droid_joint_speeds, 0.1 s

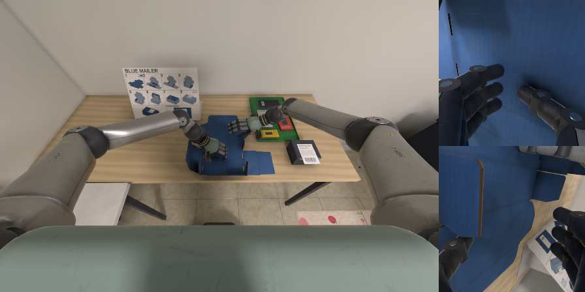R joints 70 33 -96 59 -38 41 23, 635 -93 73, 1 81 -59, -22 58 78, 91, tips 0 -55 145, 23 54 147, 0 54 147, -23 54 147. L joints 64 28 -88 87 -54 -3 48, 514 -7 24, -1 -50 -87, 4 87 -50, 15, tips 0 15 142, 23 -18 146, 0 -18 147, -23 -18 147. Torso joints 783. Base. Head 0 56. Camera 123 0 698, 56 0 -83, 0 -100 0

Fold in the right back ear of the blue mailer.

[-0.07, 0.24, 0.12, 0.37, 0.08, -0.08, -0.08, 0.27, 0.000, 0.000, 0.000, 0.000, 0.000, 0.000, 0.000, 0.000, 0.000, 0.000, 0.000, 0.000, 0.00, 0.00, 0.00, -0.01, 0.00, 0.01, -0.01, 0.60, 0.000, 0.000, 0.000, 0.000, 0.000, 0.000, 0.000, 0.000, 0.000, 0.000, 0.000, 0.000, 0.000, 0.000, 0.000, 0.00, 0.00, 0.00]
